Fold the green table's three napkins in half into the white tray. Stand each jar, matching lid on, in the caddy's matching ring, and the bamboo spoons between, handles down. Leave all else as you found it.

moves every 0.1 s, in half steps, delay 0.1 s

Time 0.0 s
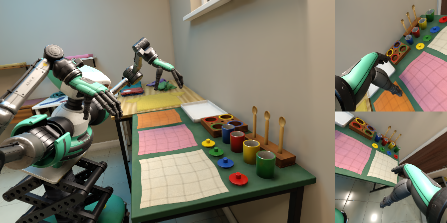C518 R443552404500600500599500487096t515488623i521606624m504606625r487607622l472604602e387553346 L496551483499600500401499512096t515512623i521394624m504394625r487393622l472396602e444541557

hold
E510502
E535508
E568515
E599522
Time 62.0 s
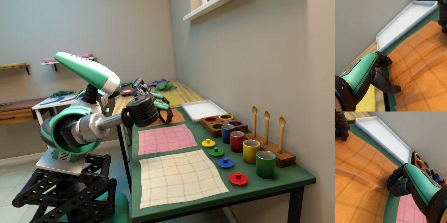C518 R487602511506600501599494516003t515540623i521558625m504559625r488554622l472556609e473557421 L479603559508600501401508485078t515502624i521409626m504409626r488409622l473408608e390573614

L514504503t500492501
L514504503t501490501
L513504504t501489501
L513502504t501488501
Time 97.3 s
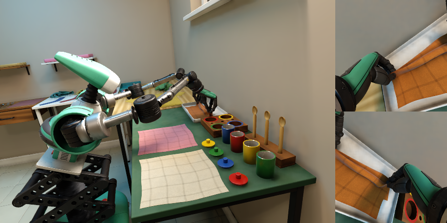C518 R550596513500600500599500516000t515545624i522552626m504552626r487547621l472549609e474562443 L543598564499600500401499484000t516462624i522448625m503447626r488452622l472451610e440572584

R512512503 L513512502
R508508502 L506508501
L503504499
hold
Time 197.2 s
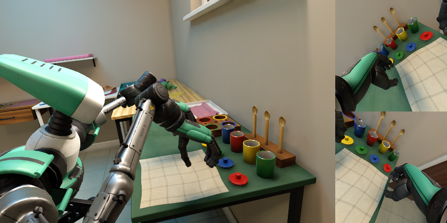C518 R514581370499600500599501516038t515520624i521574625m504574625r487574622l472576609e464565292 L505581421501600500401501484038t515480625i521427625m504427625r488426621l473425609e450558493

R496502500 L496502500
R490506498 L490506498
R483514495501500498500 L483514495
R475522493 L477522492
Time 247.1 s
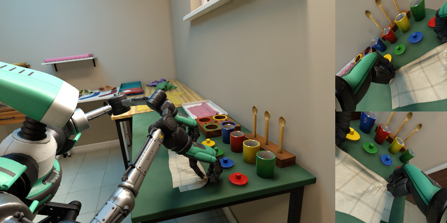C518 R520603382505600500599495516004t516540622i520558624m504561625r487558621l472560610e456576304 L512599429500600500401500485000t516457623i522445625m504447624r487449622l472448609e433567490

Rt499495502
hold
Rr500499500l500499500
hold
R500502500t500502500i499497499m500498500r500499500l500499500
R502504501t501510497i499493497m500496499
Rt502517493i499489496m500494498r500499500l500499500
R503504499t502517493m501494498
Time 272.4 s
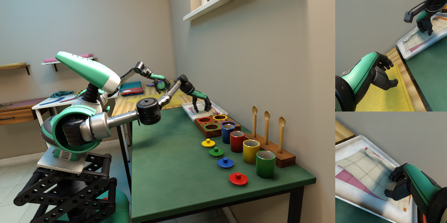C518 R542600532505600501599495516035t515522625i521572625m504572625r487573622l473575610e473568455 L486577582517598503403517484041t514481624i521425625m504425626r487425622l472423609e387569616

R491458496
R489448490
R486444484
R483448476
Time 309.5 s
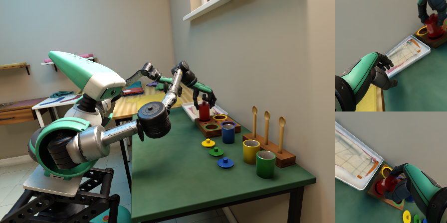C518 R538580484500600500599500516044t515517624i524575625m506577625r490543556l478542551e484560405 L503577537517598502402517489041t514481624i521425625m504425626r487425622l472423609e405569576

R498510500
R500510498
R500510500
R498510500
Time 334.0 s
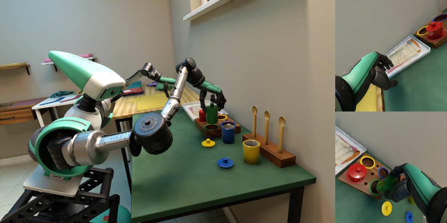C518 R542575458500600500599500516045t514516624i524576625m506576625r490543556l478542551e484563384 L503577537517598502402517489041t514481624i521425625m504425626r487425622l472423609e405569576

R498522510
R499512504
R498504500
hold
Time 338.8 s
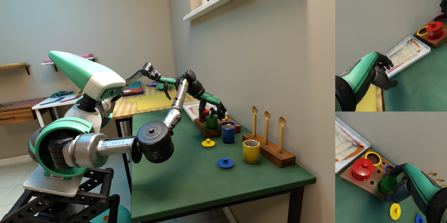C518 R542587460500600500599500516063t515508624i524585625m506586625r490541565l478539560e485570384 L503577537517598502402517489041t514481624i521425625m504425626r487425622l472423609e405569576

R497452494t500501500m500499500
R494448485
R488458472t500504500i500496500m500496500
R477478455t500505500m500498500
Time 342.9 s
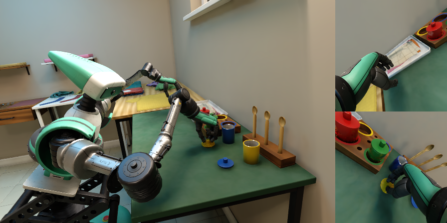C518 R532599435500600500599500516013t515531624i524557625m506563626r490541566l478539560e475580357 L503577537517598502402517489041t514481624i521425625m504425626r487425622l472423609e405569576

Rt500504499i500499499m500498499
Rt501510497i499497498m500495498r500500498l501500498
Rt501511497i499497498m500494498r500500497
Rt501508498m500496499l501500497
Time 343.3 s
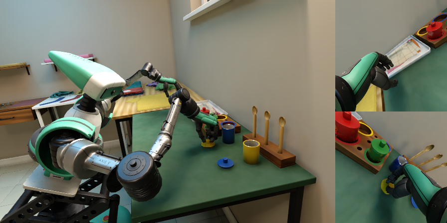C518 R532599435500600500599500516008t515534624i524553625m506561625r490541566l479539560e475579357 L503577537517598502402517489041t514481624i521425625m504425626r487425622l472423609e405569576

Rt501508498i499496499m500495499r500500497l501500497
Rt501510498m500494498r500500497
Rt501511496i499495498l500500498
Rt500512496i499495498m499493497r500500497l500500498
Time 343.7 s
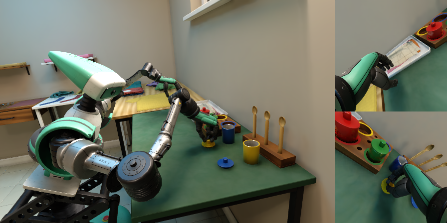C518 R532599435500600500599500516005t516536624i523552625m506561625r491540562l480539556e475579357 L503577537517598502402517489041t514481624i521425625m504425626r487425622l472423609e405569576

Rt500513496i499494498m499492497l500500498
Rr499500497l500501498
Rm500491497r499501497l500501498
R500492498t501513496i499497499m500490496l500501498
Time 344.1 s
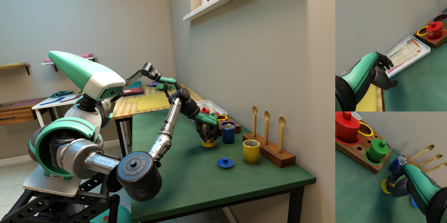C518 R532599435500600500599500516003t515537624i523550624m506561625r490540559l479539554e475579357 L503577537517598502402517489041t514481624i521425625m504425626r487425622l472423609e405569576

R500484498t500514495m500489495
R501468496
R503454491r500501499l500501499
R511448476
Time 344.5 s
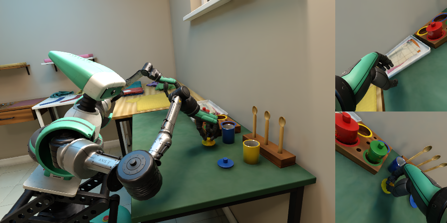C518 R532596435500600500599500516003t515537624i523550624m506561625r490541557l479540552e475577357 L503577537517598502402517489041t514481624i521425625m504425626r487425622l472423609e405569576

R520450459
R530456445t500515494i499496498m499487494r500502499
R535462440t500517494i499495498
R540470441
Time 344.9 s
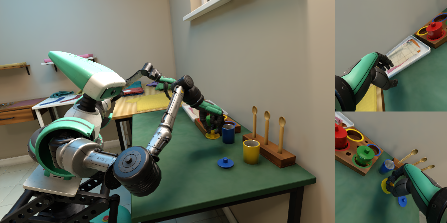C518 R536586427500600500599500516003t515537624i523549624m506561625r490542556l478541551e474574356 L503577537517598502402517489041t514481624i521425625m504425626r487425622l472423609e405569576

R544476445
R549482448t499515494i498495498e497488496
R553484450e500486500
R555486449
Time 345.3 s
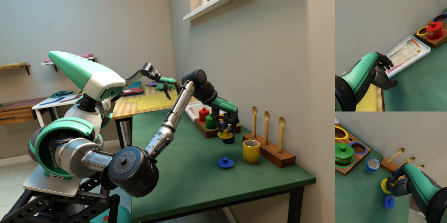C518 R546581415500600500599500516001t516538624i523548624m505561625r490543556l478541551e473572354 L503577537517598502402517489041t514481624i521425625m504425626r487425622l472423609e405569576

R555492451
R550498456
R543506461
R530506473
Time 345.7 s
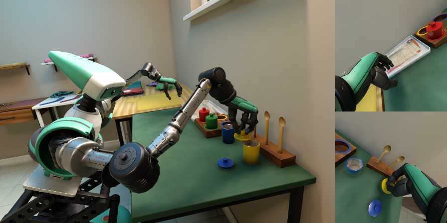C518 R557579404499600500599501516001t515538624i522547623m505561625r490543556l478541551e474571355 L503577537517598502402517489041t514481624i521425625m504425626r487425622l472423609e405569576

R518506483
R507502493t500513495i500497498
Rt499509497i500499499m500489495
hold
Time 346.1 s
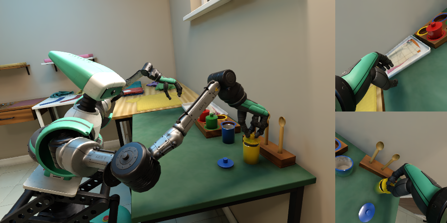C518 R561581400500600500599500516001t515538624i522547623m505561625r490543556l478541551e474571356 L503577537517598502402517489041t514481624i521425625m504425626r487425622l472423609e405569576

hold
R500500500
R503502504t499508497i500499500m500490496
R503504506t498507498i500500501m501491496
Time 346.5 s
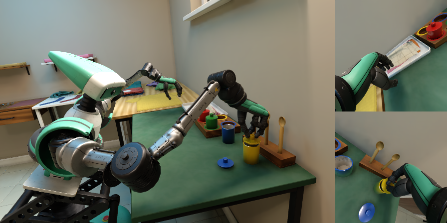C518 R561581400500600500599500516002t515537624i522548623m505561625r490543556l478541551e474571356 L503577537517598502402517489041t514481624i521425625m504425626r487425622l472423609e405569576

R501508504t498505498
R498510500t498506498m500492497
R500510498
R500508500t499510497i500500499m499492496
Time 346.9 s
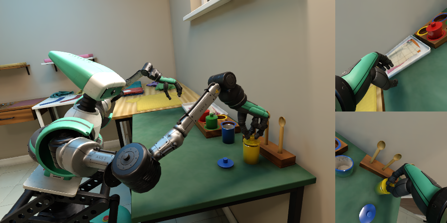C518 R562583401500600500599500516003t514535624i522547624m507561625r490543556l478541551e474572356 L503577537517598502402517489041t514481624i521425625m504425626r487425622l472423609e405569576

R500508500t500512496i500499499m500491496
R498506500t500513496m500490495
R498506500t500512496
R500498500t500513496
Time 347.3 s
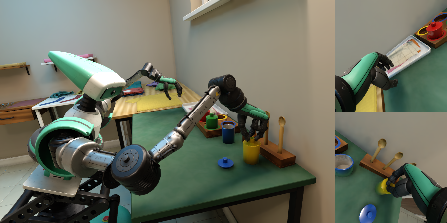C518 R562584401500600500599500516003t514536624i523547623m507560625r490543556l478541551e474573355 L503577537517598502402517489041t514481624i521425625m504425626r487425622l472423609e405569576

hold
hold
Ri499498499
hold
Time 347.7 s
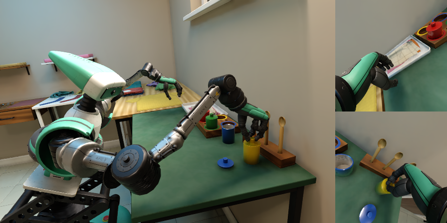C518 R562584401500600500599500516002t514536624i523547624m507561625r490543556l478541551e474573356 L503577537517598502402517489041t514481624i521425625m504425626r487425622l472423609e405569576

hold
Rt500508497i500499499m499493497
Rt500502499i501500500m500498499
Rt500499500i500501500m500501500
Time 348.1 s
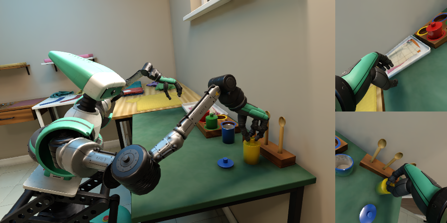C518 R562584401500600500599500516002t514536624i522547623m507561625r490543556l478541551e474573356 L503577537517598502402517489041t514481624i521425625m504425626r487425622l472423609e405569576

Rt500499500i500502500m500501500
Rt500498500i500503500m500502500
Rt500497500i500503501m500502500
Rt500495500i501510501m500505499r500499502l500499501
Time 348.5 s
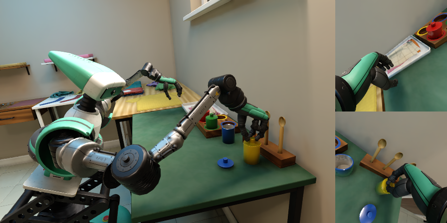C518 R562584401500600500599500516006t514535624i523549623m506563625r490543556l478541551e474573356 L503577537517598502402517489041t514481624i521425625m504425626r487425622l472423609e405569576

Ri502515502m500504500r500496504l501497503
Rt501498500i501514501m500501500r500499505l501498505
Ri500507501m500498500r500499503
Rt501497500i499504500m500499500r500500506
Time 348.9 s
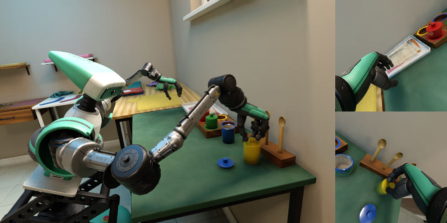C518 R562584401500600500599500516020t514530624i524563625m506567625r490541559l479539554e474573356 L503577537517598502402517489041t514481624i521425625m504425626r487425622l472423609e405569576

R500496498l500501503
R499494496t500495500i500504500m500503500r500499505l500500504
R499496496t500495500i500504500m500504500r500500502l500500503
R499498496i500504500m500504500
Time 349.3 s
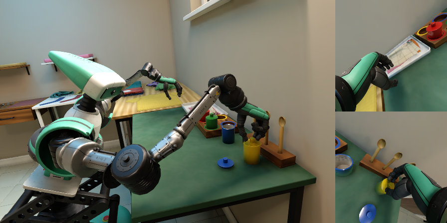C518 R562584401500600500599500516024t515527624i523567625m506567625r490540565l478539558e474572356 L503577537517598502402517489041t514481624i521425625m504425626r487425622l472423609e405569576

Rt500492500i500508500m500508500
R500498498t500487500i500512500m500513500
Rt500484500i500516500m500516500
hold
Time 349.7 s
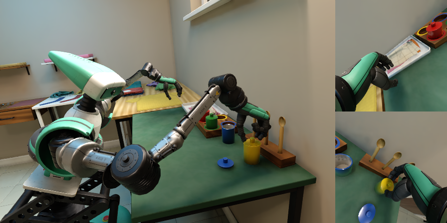C518 R562583400500600500599500516041t515519624i523576625m506576625r490540566l478539559e474572355 L503577537517598502402517489041t514481624i521425625m504425626r487425622l472423609e405569576

hold
hold
hold
hold
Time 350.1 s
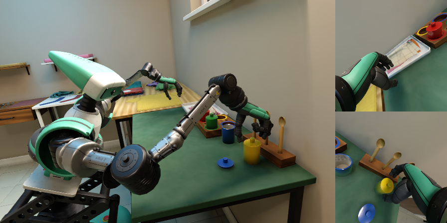C518 R562583400500600500599500516065t515507624i523587625m506587625r490540566l478539559e474572355 L503577537517598502402517489041t514481624i521425625m504425626r487425622l472423609e405569576

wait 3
R500500500
R500504500
R500510500
R498512500
R498512500
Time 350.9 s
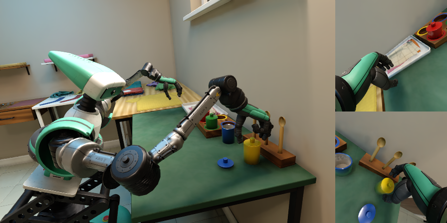C518 R562585400500600500599500516065t515507624i523587625m506587625r490540566l478539559e474573355 L503577537517598502402517489041t514481624i521425625m504425626r487425622l472423609e405569576

R500510500
R500510498
R500510498
R500510500
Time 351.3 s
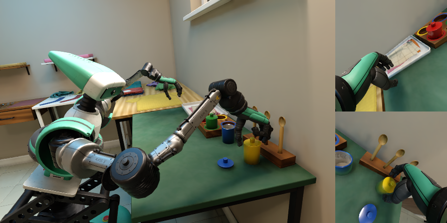C518 R562587400500600500599500516065t515507624i523587625m506587625r490540566l478539559e474574355 L503577537517598502402517489041t514481624i521425625m504425626r487425622l472423609e405569576

R500512500
R498512500
R498510500
R498508500
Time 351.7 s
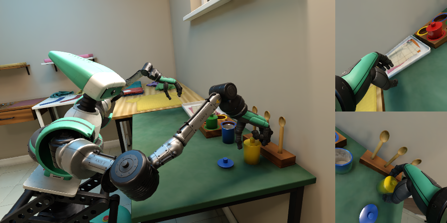C518 R562590400500600500599500516065t515507624i523587625m506587625r490540566l478539559e473575354 L503577537517598502402517489041t514481624i521425625m504425626r487425622l472423609e405569576

R500506500
hold
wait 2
Rt500506500i500495500m500496500
Rt500507500i500494500m500495500
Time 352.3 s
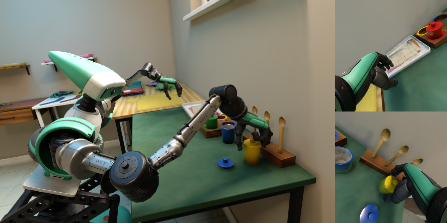C518 R562591400500600500599500516065t515507624i523587625m506587625r490540566l478539559e473576354 L503577537517598502402517489041t514481624i521425625m504425626r487425622l472423609e405569576

Ri500494500m500495500
Rt500505500i500495500m500495500
Rt500504500i500495500m500495500
Rt500504500i500495500m500495500
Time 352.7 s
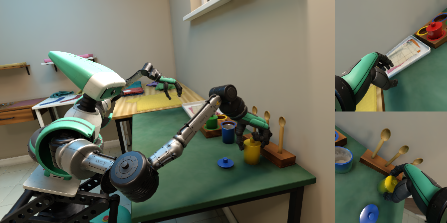C518 R562591400500600500599500516052t515514624i523581625m506581625r490540566l478539559e473576354 L503577537517598502402517489041t514481624i521425625m504425626r487425622l472423609e405569576

Rt500499500i500495500m500495500
Rt500501500i500499500m500499500
Rt501510499i500497500m500497499r500500498l501500499
Rt501519497i499494499m500494498r500500497l501500497
